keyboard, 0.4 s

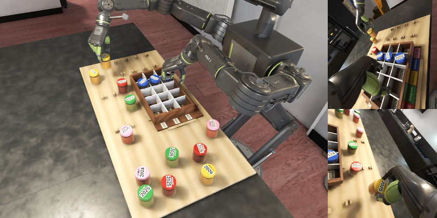R -274 606 958, 0 100 0, -35 0 -94, 26, tips 15 17 124, 14 74 125, 6 44 64, -9 41 57, -21 40 52. L 39 631 815, -1 100 0, 94 1 -35, 38, tips 15 -10 124, 15 -83 125, 6 -44 74, -10 -40 66, -22 -39 59. Base. Camera 759, 0 70 71, 100 0 0

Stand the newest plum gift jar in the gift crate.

R> d74 r16 s35 x15 middle 0 1 -1 ring -1 2 -1 little -1 2 -2 L> d24 f3 s92
